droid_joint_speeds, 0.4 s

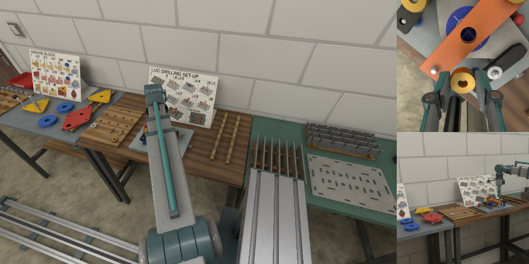R joints 58 98 47 47 1 -98 -15, 342 -465 130, 2 1 -100, -68 -73 -2, 31. Torso joints 674. Base. Camera -21 93 786, 20 -67 -72, -96 -29 0

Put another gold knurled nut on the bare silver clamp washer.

[0.17, -0.11, -0.003, -0.003, 0.00, 0.10, -0.33, 0.78, 0.000, 0.000, 0.000, 0.000]
